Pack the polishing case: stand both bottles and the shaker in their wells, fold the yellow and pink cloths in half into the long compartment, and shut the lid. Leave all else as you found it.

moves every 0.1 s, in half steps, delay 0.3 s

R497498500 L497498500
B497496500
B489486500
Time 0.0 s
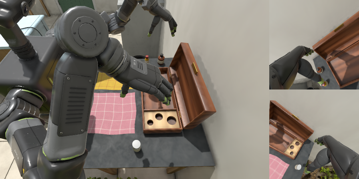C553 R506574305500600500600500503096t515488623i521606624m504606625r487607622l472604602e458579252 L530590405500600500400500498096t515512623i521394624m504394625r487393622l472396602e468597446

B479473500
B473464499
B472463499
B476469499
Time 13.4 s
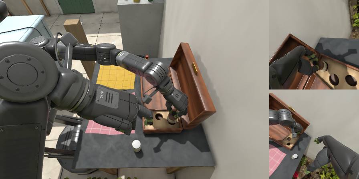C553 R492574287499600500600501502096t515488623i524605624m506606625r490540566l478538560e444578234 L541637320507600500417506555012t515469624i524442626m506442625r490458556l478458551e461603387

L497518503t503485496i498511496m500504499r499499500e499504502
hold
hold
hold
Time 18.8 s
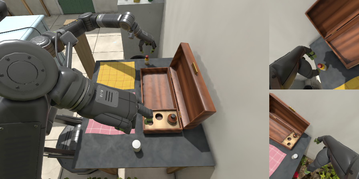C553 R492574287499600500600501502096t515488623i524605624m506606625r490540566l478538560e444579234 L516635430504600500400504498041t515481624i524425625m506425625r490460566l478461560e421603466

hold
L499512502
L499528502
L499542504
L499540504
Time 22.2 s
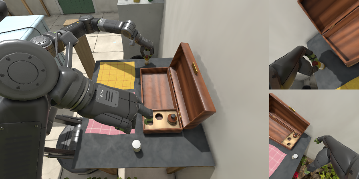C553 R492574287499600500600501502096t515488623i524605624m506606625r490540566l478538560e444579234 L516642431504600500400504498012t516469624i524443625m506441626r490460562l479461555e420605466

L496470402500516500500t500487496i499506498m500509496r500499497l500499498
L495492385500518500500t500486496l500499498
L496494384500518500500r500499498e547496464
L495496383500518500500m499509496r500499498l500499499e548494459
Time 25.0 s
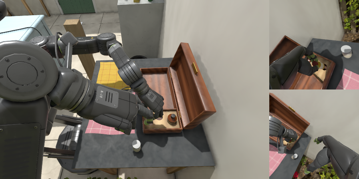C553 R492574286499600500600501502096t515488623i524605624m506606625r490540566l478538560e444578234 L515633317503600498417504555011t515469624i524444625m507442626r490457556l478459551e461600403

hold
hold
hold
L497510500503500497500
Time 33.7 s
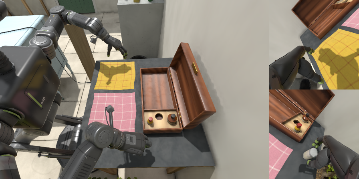C553 R498647289503600500600497502051t515514625i524580626m506580625r490540566l479539560e433608220 L465643430500600500401500515096t515512623i524395624m506394625r490460566l478461559e375597477

Rt500504500i500495500m500495500
Rt500504500i500494500m500495500
Rt500504500i500494500m500495500
Rt500504500i500494500m500495500
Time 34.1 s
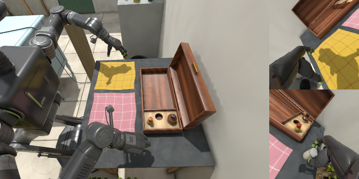C553 R498647289503600500600497502041t515519625i524574626m507575625r490540566l479539560e433608220 L465643430500600500401500515096t515512623i524395624m506394625r490460566l478461559e375597477

Rt500505500i500494500m500495500
Rt500501500i500498500m500499500
Rt500508499i499496499m500497499r500500499l500500499
Rt501515497i499494498m500495498r500500497l500500497
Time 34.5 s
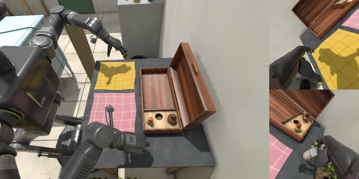C553 R498647289503600500600497502032t515522625i524568626m506569626r490540566l479539560e433608220 L465643430500600500401500515096t515512623i524395624m506394625r490460566l478461559e375597477

Rt501519495i499491497m499492497l501500497
Rr500500497
Rt502519495i499489497m500490497r500500497l501501497
hold
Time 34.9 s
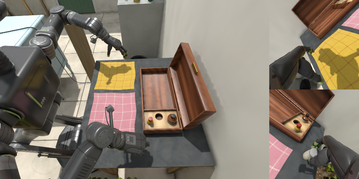C553 R498647289503600500600497502030t515523625i524567626m506569625r490540564l478539558e433608220 L465643430500600500401500515096t515512623i524395624m506394625r490460566l478461559e375597477

R500492500r500500497
R500470500r500500497l500500498
R500442500
R498420499r500501497l500500498
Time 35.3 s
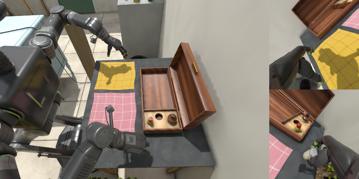C553 R498647289503600500600497502028t515524624i525567625m507568625r490540561l479540555e433608220 L465643430500600500401500515096t515512623i524395624m506394625r490460566l478461559e375597477

R502412501
R513416516
R530428536r500501499l500501499
R547458559
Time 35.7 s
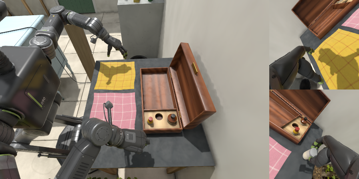C553 R498634289503600500600497502028t515524624i525567625m507568625r490541558l479540552e435603220 L465643430500600500401500515096t515512623i524395624m506394625r490460566l478461559e375597477

R563480574
R568498581r500501499l500501499
R568498581
R566500580
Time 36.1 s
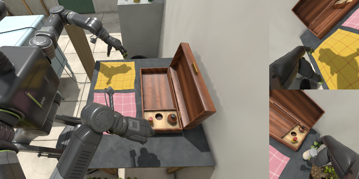C553 R507624300502600500600498502028t515524624i525567625m507568625r490542557l478541551e446598231 L465643430500600500401500515096t515512623i524395624m506394625r490460566l478461559e375597477

R566500580
R561510573
R550522561
R530536533
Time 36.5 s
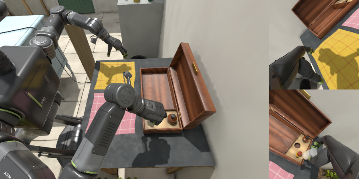C553 R520624316502600499600498502028t515524624i525567625m507568625r490542556l478542551e456597249 L465643430500600500401500515096t515512623i524395624m506394625r490460566l478461559e375597477

R511540509
R500532497
R498518496t503519495r499501500
R497504497501500498500
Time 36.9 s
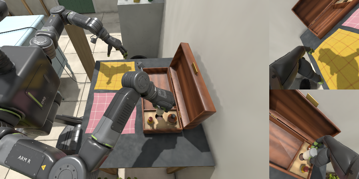C553 R527630325502600499600498502028t515524624i525567625m507568625r490542556l478542551e460599258 L466644430500600500401500515096t515512623i524395624m506394625r490460566l478461559e375597477

R498500499
hold
hold
R497498497
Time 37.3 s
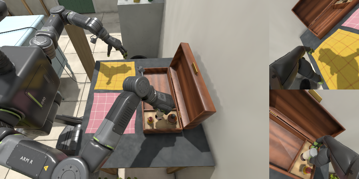C553 R527633325503600500600497502028t516524625i525567625m507568625r490543556l478542551e460600257 L465643430500600500401500515096t515512623i524395624m506394625r490460566l478461559e375597477

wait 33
R497510497497500500500
R497522497
R497528497497500500500
R497524497
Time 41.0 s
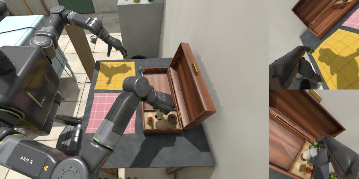C553 R527635325503600499600497502028t516524625i525567625m507568625r490543556l478542551e460601257 L465643430500600500401500515096t515512623i524395624m506394625r490460566l478461559e375597477

R497524497
R497526497
R498528499
R498526499
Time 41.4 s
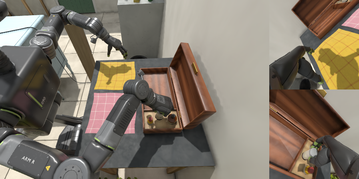C553 R527640325503600498600497503028t516524625i525567625m507568625r490543556l478542551e460603257 L465643430500600500401500515096t515512623i524395624m506394625r490460566l478461559e375597477

R498518499
hold
hold
hold
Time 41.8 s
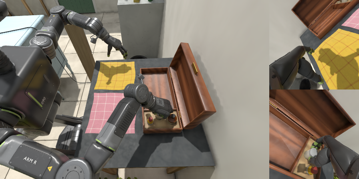C553 R527645325503600498600497502028t516524625i525567625m507568625r490543556l478542551e460606257 L465643430500600500401500515096t515512623i524395624m506394625r490460566l478461559e375597477

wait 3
R498498496
hold
R497498497
hold
hold
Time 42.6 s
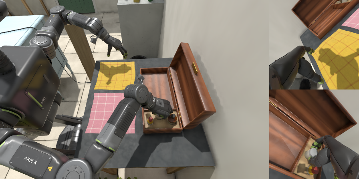C553 R527645325503600498600497502028t516524625i525567625m507568625r490543556l478542551e459606257 L465643430500600500401500515096t515512623i524395624m506394625r490460566l478461559e375597477

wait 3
Rt501511498i498494499m500495498
Rt500501500i500499500m500499500
Rt500499500i500501500m500501500
Rt500499500i500501500m500502500
Rt500498500i500502500m500502500
Rt500498500i500503500m500503500
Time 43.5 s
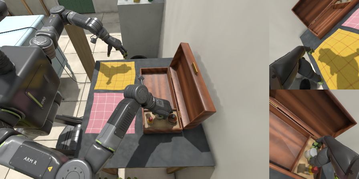C553 R527645325503600498600497502032t516522625i525568626m507569626r490543556l478542551e459606257 L465643430500600500401500515096t515512623i524395624m506394625r490460566l478461559e375597477

Rt500495500i500507500m500506500r500499502l500499501
Rt499497500i499506500m500505500r500500504l501498505
Ri499504500r500499504l500498504
Rt499500500i499501500r500498506l501498504
Rr500498505l501499504
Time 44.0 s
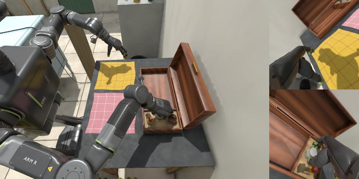C553 R527645325503600498600497502040t516519625i525573626m507574626r490542557l478541551e459606257 L465643430500600500401500515096t515512623i524395624m506394625r490460566l478461559e375597477

Rr500499504l501500504
hold
Rr500500502l500500502
hold
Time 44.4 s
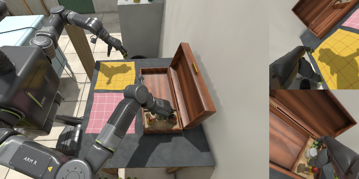C553 R527645325503600498600497502043t515518625i524576626m507576626r490540564l479539558e459606257 L465643430500600500401500515096t515512623i524395624m506394625r490460566l478461559e375597477

hold
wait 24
R498464499 L497468497
R494434500 L497440497
R475418520 L497428497
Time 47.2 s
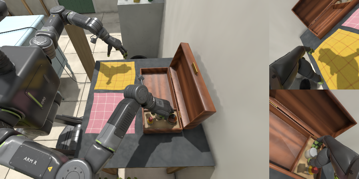C553 R527645325503600498600497502043t515518625i524576626m507576626r490540566l478539560e459606257 L465643430500600500401500515096t515512623i524395624m506394625r490460566l478461559e375597477

R449434541 L497440497
R428458563500498500500 L498464499
R417484573 L500486500
R410500578500498503500
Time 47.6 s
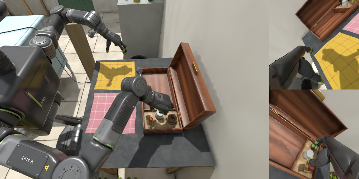C553 R522632329503600498600497503043t515518625i524576626m507576626r490540566l478539560e460599259 L465632430500600500401500515096t515512623i524395624m506394625r490460566l478461559e376597477

R409502580 L500500497
R410500578502498501500 L498502496
R409500580502498501500e511486562
R410500575500498503500e508474565 L497500497
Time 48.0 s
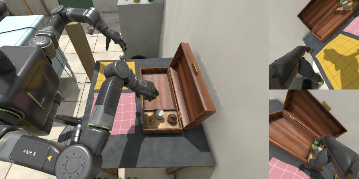C553 R505631344503600498600498504043t515518625i524576626m507576626r490540566l478539560e462597266 L465631430500600500401500515096t515512623i524395624m506394625r490460566l478461559e377597477

R407500578500498503500e504460572 L498500499
R409500580e500454574 L498500499
R410500578502498501500e494446581 L498500499
R410502578e487442586 L497500497
